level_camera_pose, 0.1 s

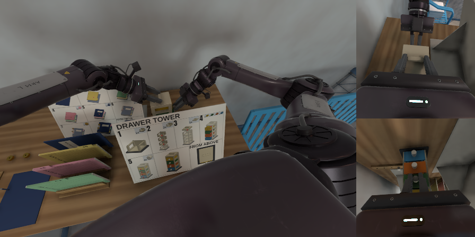R -12 534 436, -66 74 -16, 23 0 -97, 14. L -90 441 417, 75 64 17, 22 0 -97, 43. Base. Camera 650, 0 83 56, 100 0 0
R497633359434574484523500403014 L478610354575564517522500403043 B500500500

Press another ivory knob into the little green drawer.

R496633359434574485523500403000 L477611354575564517523500403033
